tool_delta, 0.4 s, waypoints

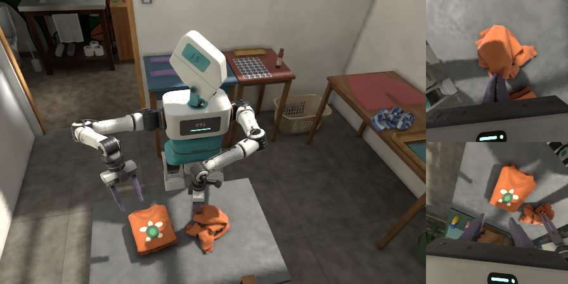R -274 998 680, 26 91 -33, 78 0 63, 70. L -6 1154 772, 0 100 0, 3 0 -100, 4. Base. Camera 2069, 4 68 73, 100 -6 0

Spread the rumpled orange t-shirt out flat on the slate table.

R500500500 L505501477501499506498 B500500500
